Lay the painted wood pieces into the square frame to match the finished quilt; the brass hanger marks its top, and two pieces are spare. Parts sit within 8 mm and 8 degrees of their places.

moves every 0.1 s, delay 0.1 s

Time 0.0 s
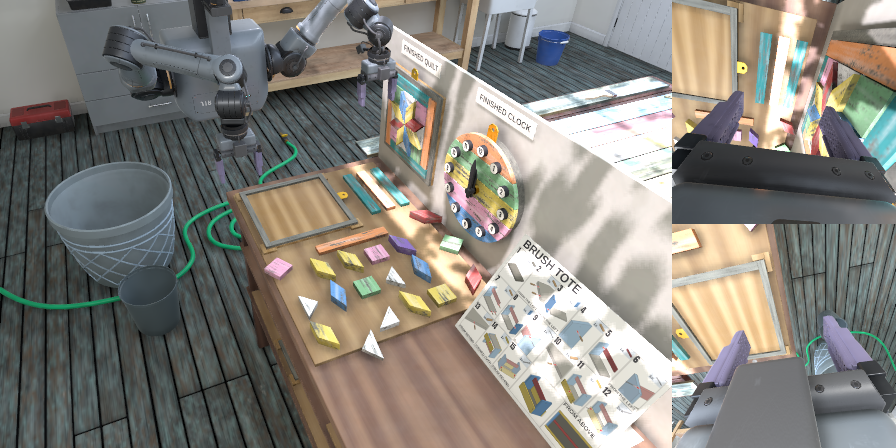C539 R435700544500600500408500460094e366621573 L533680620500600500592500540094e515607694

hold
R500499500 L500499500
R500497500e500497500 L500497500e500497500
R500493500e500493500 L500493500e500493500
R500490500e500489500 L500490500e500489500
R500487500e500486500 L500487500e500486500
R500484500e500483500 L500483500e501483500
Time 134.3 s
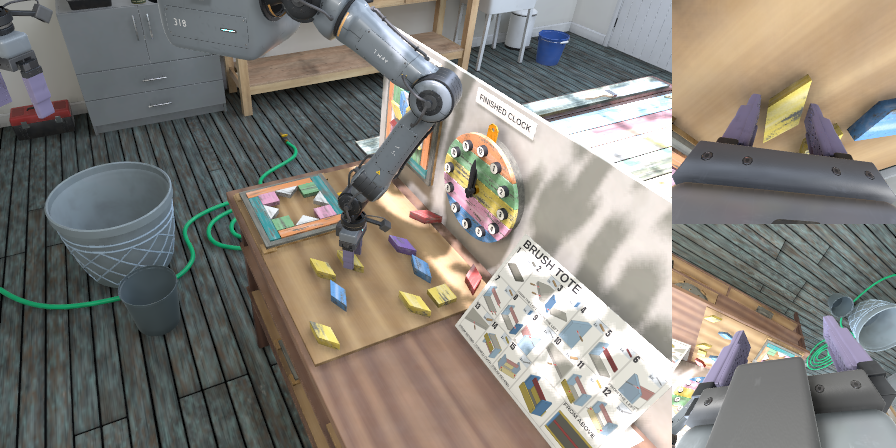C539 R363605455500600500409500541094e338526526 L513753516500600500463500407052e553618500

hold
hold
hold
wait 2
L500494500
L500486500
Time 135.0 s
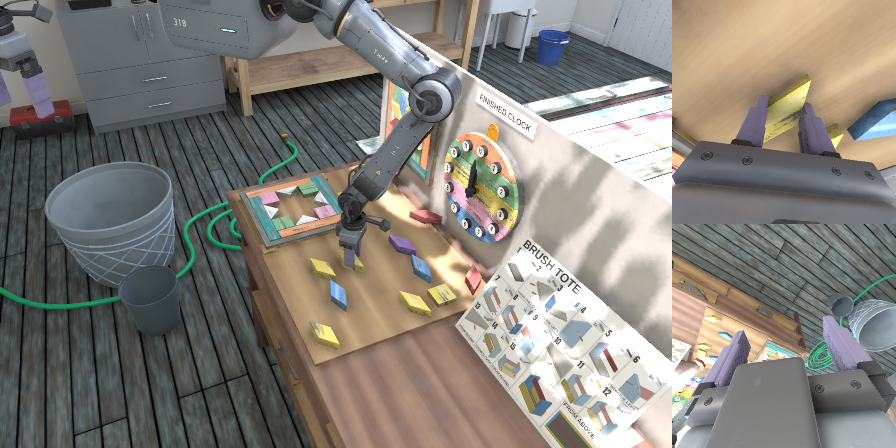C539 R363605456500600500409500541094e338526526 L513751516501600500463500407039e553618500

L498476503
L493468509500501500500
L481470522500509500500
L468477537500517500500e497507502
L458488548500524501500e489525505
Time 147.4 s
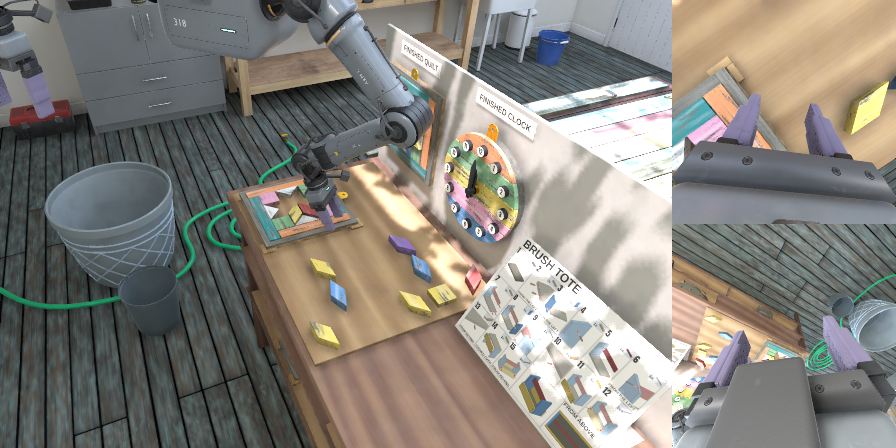C539 R363605455500600500409500541094e338526526 L505741537533594488464500407056e545631505

L543502447503500510500
L542502447503500510500
L542502447504500510500
L541502448504500510500
L541501447504500510500
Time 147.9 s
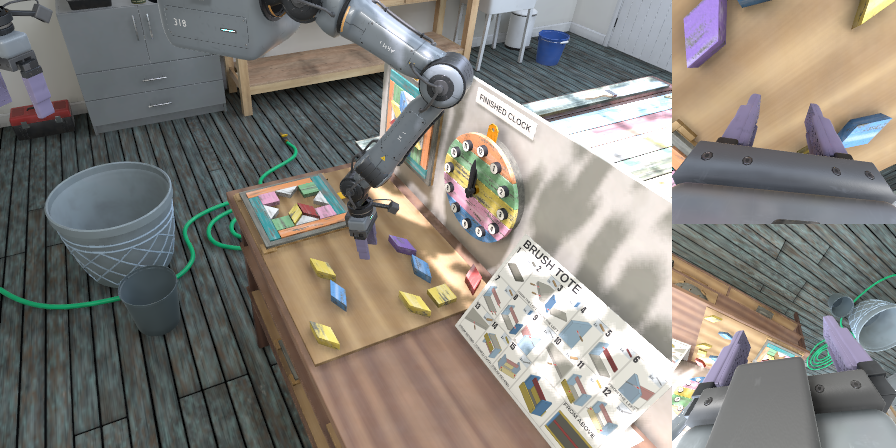C539 R363605455500600500409500541094e338526526 L531742505513599495464500407056e558606499

L541501448504500510500
L540501451503500509500
L536501455503500507500
L530501462502500505500
L524501470
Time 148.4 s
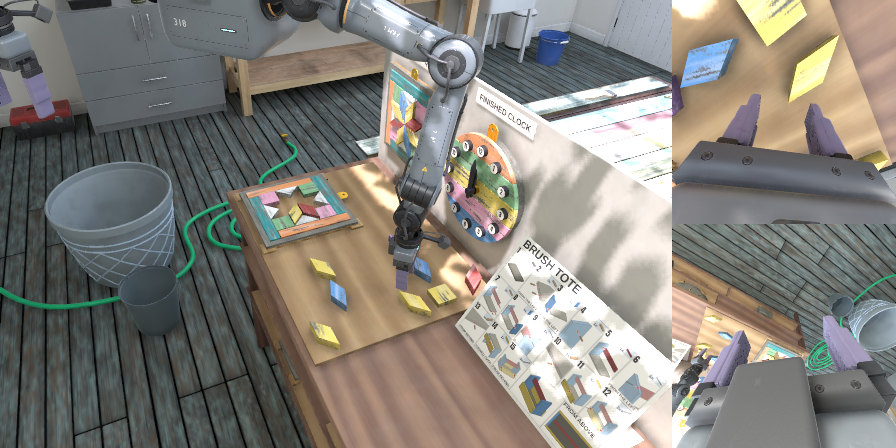C539 R363605455500600500409500541094e338526526 L549742481500600500464500407056e560599496

L516501480
L509501487
L504500494
L502500499
hold
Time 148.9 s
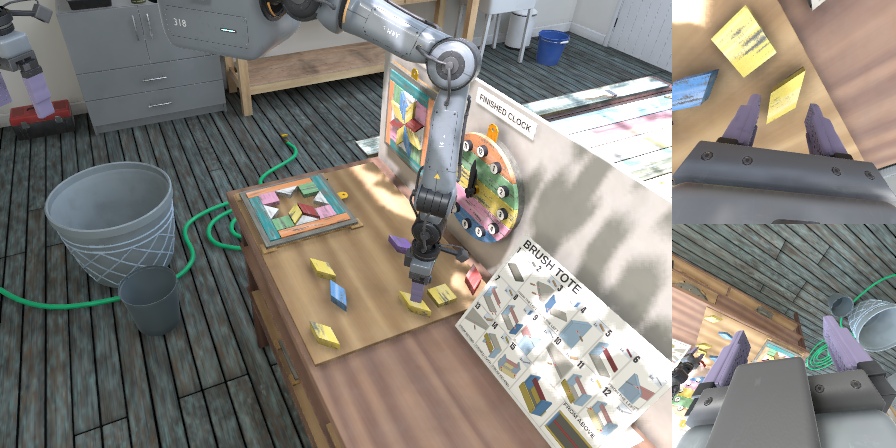C539 R363605455500600500409500541094e338526526 L554742475500600500464500407056e559600495

hold
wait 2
L499508500
L499516500
L499520501
L500520500
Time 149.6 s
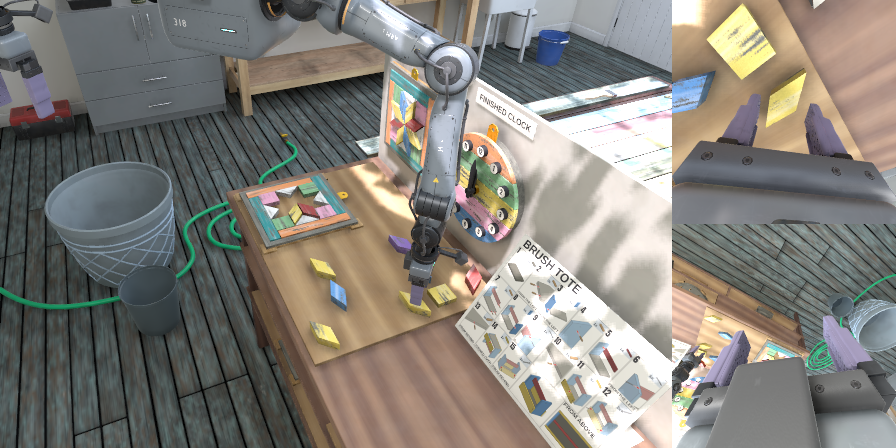C539 R363605455500600500409500541094e338526526 L554747475500600500464500407056e557605495

L500516500
L500510500
L501504500
hold
hold
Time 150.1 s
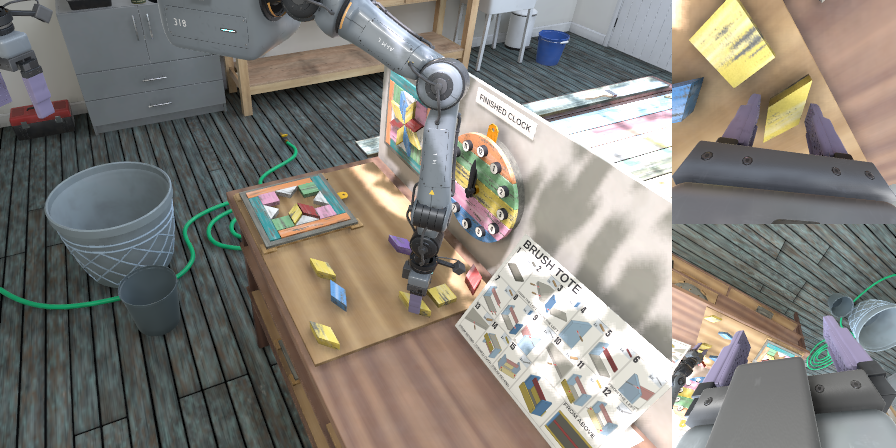C539 R363605455500600500409500541094e338526526 L554753475500600500464500407056e555610496

L500500500500500500472
L500501500
hold
hold
hold
hold
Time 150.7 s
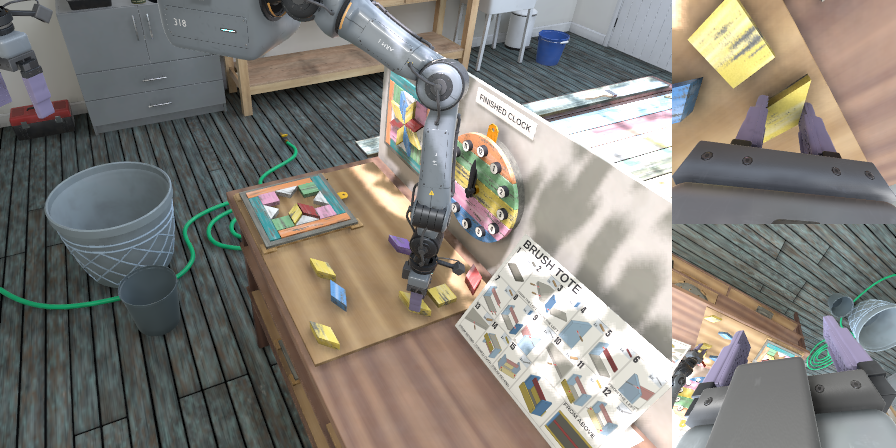C539 R363605455500600500409500541094e338526526 L554753475500600500464500407039e555611496

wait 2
L500494499
L500486500
L499475503
L494468509
L484470524500498500500
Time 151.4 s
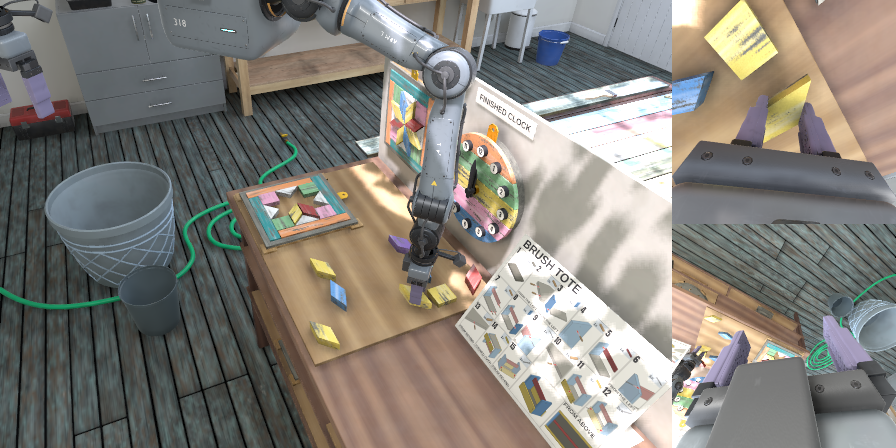C539 R363605455500600500409500541094e338526526 L552741478501600499464500407039e559600496

L473477540500495500500
L465488552501490501500
L463496555500487501500
L462500557500485500500
L461501558500485500500
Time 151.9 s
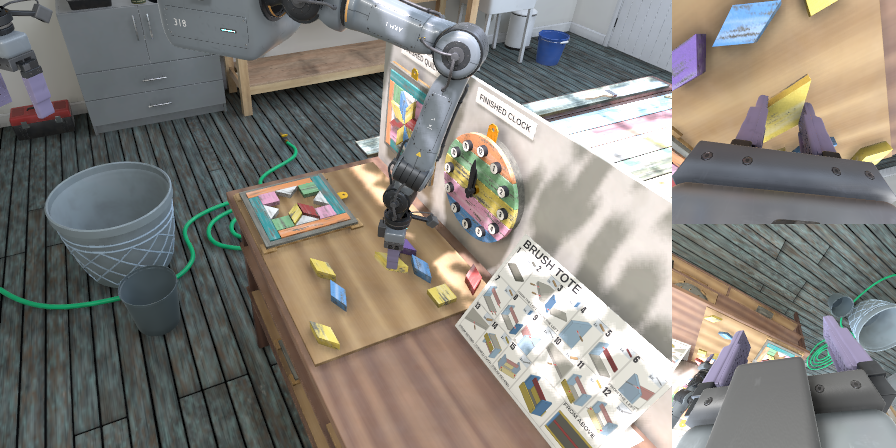C539 R363605455500600500409500541094e338526526 L533737507500600500486500401039e562595499

L462502558500485500500
L462501557500485500500e495526508
L462501558500485501500
L461501556500485501500
L463501558501486500500
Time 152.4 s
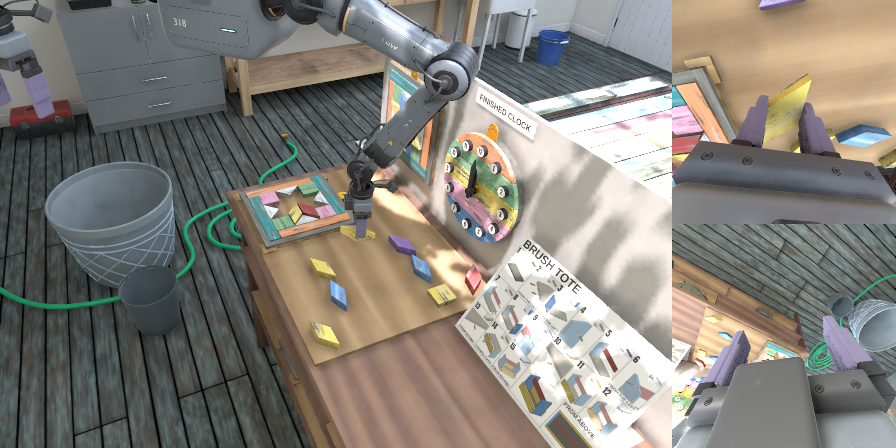C539 R363605455500600500409500541094e338526526 L512737539500600500514500401039e559611505

L462501557500486500500
L462501557500485500500
L463501557500486500500
L465502553499489500500
L467502549500493500500e474535537
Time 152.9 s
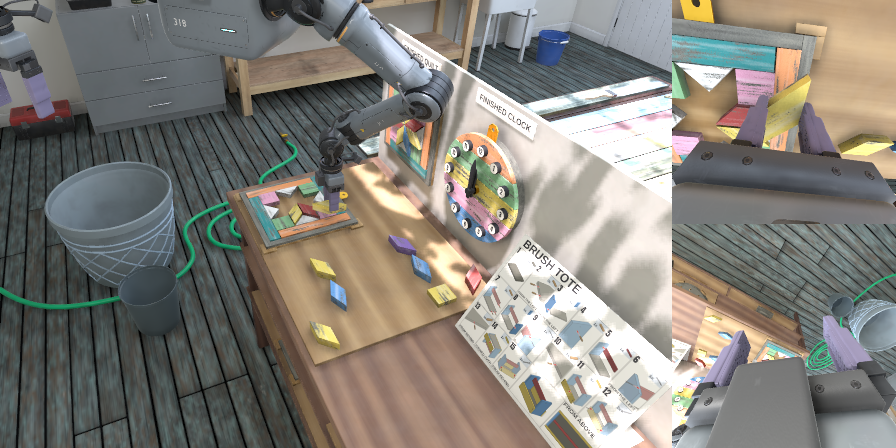C539 R363605456500600500409500541094e338526526 L492738570500600500538500407039e550632525

L473505540500497500500e475528529
L480508529
L488510518
L494510509
L498506503
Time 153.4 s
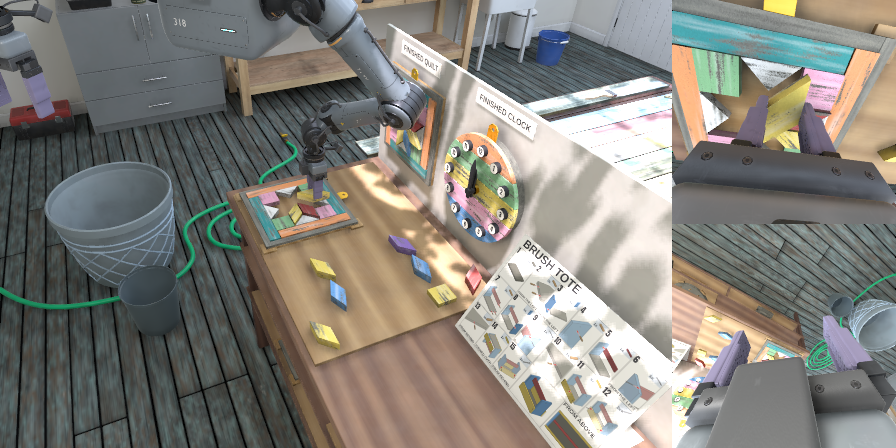C539 R363605455500600500409500541094e338526526 L484743582500600500539500408039e540642536

hold
hold
hold
L500503499500499500500
L500505499
L500505500
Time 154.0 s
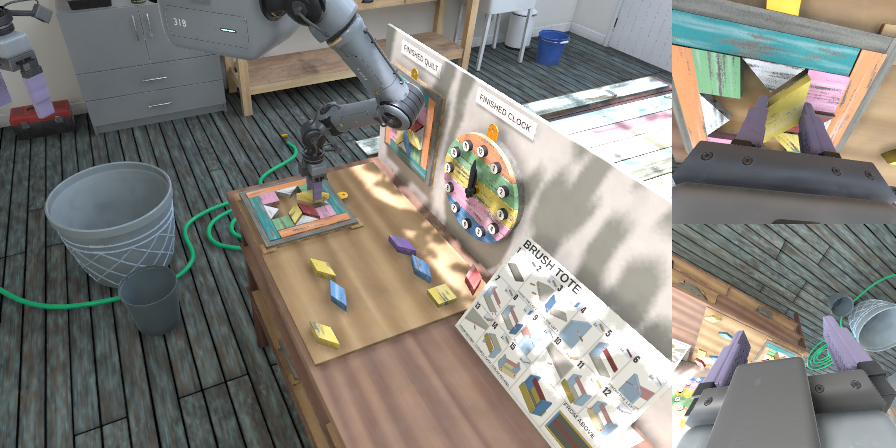C539 R363605455500600500409500541094e338526526 L484744582500600500540500408039e540643537

L501504500
L500505499
L500507498
L499508499
L500508499
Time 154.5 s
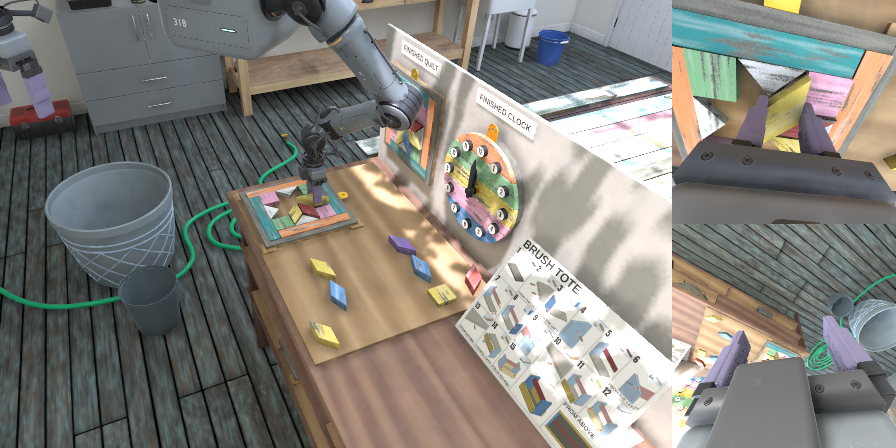C539 R363605455500600500409500541094e338526526 L484747581500600500540500408039e539643537

L501509500
L502510500500500500510
L502508501500500500507
hold
hold
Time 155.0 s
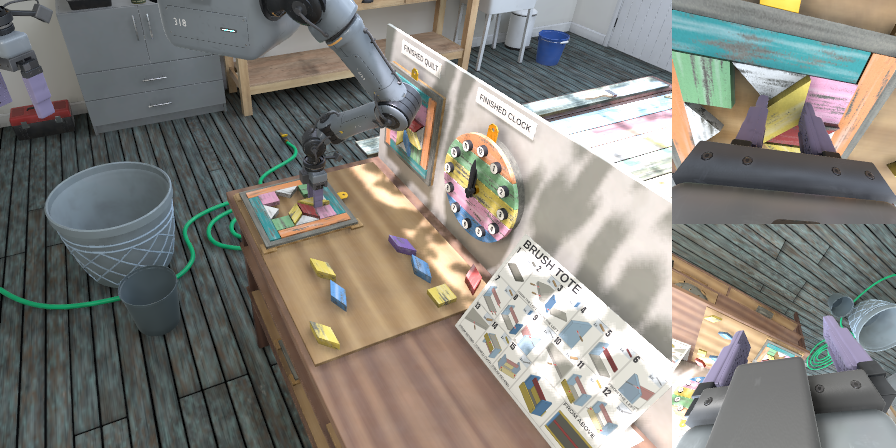C539 R363605455500600500409500541094e338526526 L484751581500600499540500408049e538644538

hold
hold
hold
hold
hold
L500492500500500500510
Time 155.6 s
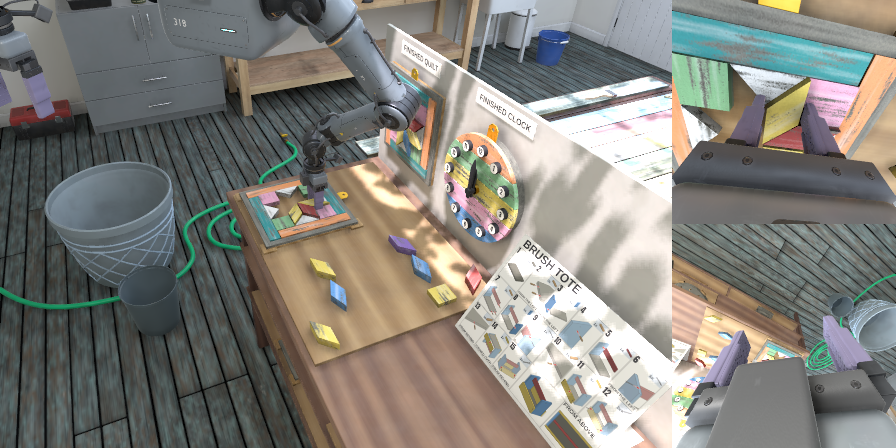C539 R363605455500600500409500541094e338526526 L484751581500600500540500408046e538644538

L502484498
L511477490500501500500
L522475479500503500500e521482476
L535483467500511500500e526474464
L544493458500519500500e527467459
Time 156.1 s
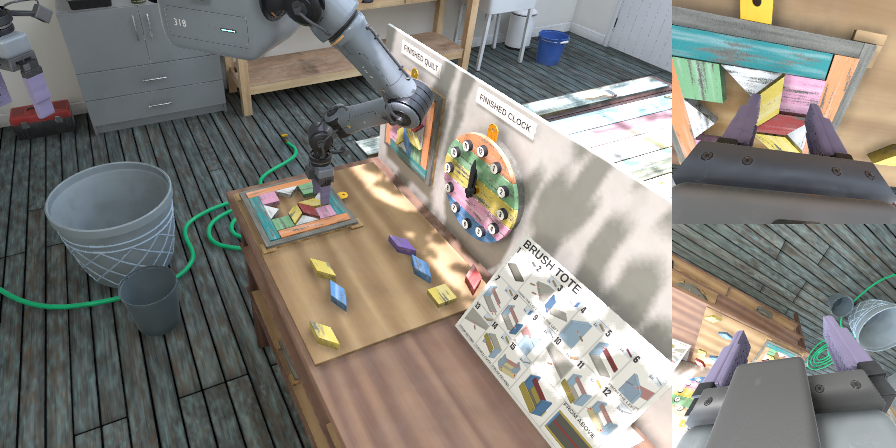C539 R363605456500600500409500541094e338526526 L493741573500600500532500405056e548636528

L549499454500524500500e524463459
L549501455500526500500
L549502455500526500500
L549502455500526500500
L549502454500527500500
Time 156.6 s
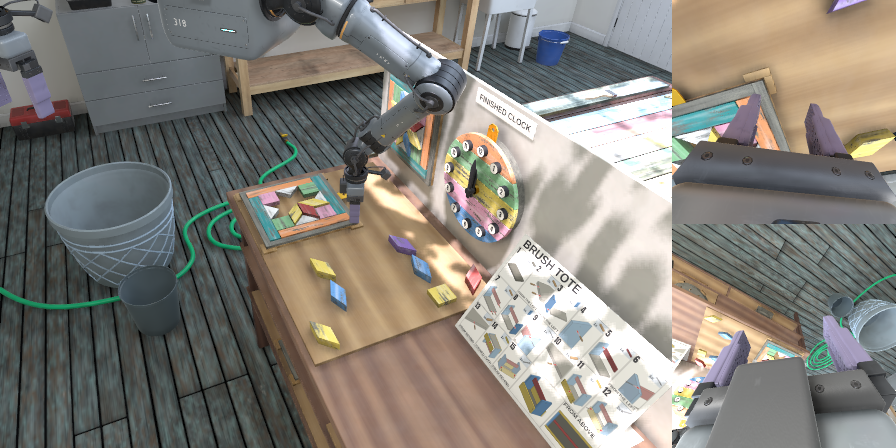C539 R363605455500600500409500541094e338526526 L520741548500600500484500401056e558615509

L549502455500527500500
L549502455500526500500
L548502455500525500500
L545501457500523500500
L541501462500518500500
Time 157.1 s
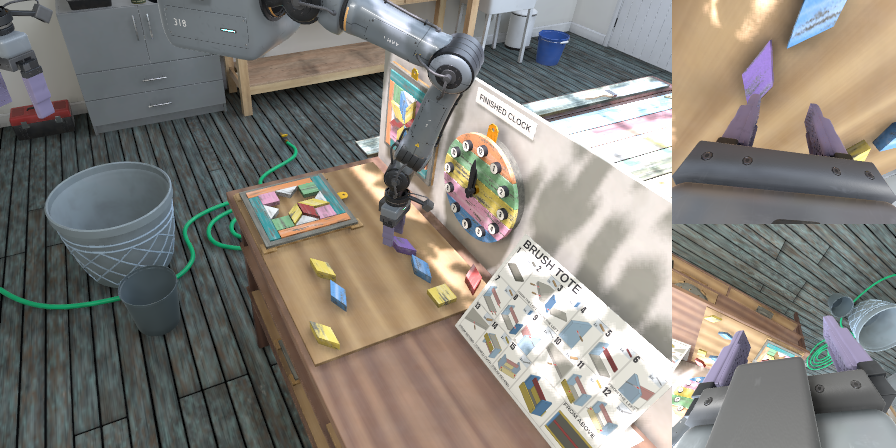C539 R363605455500600500409500541094e338526526 L547742523500600500439500420056e562600501

L534501470500511500500
L526501475500505500500
L518501483
L511501490
L505501495
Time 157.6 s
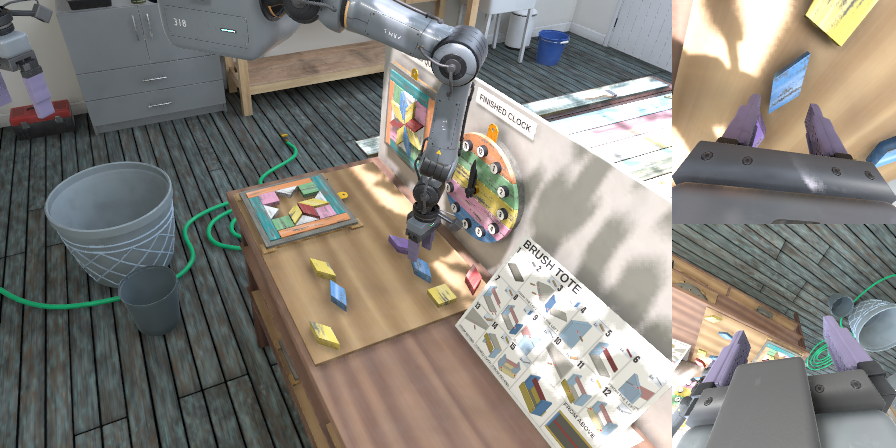C539 R363605455500600500409500541094e338526526 L560742510500600500431500427056e562597500

L501500498
hold
hold
L499508500
L499515500500501499500
L498520501
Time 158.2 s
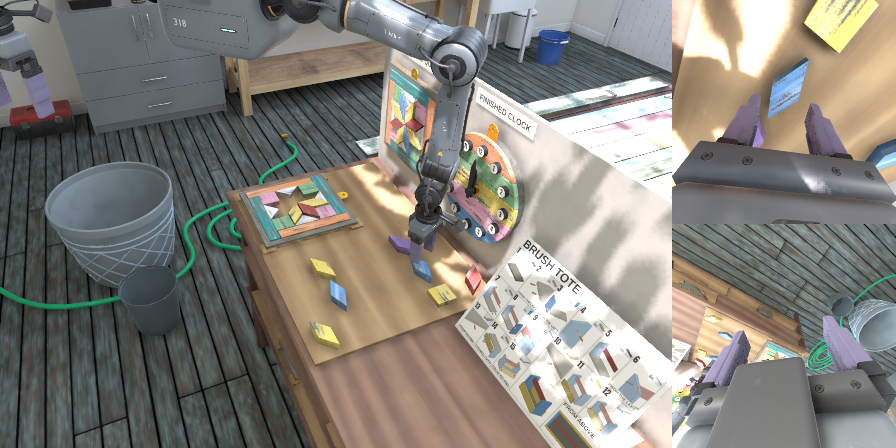C539 R363605455500600500409500541094e338526526 L560745510500600500431500427056e561601500

L500520500
L500516500
L500510500
L500505500
hold
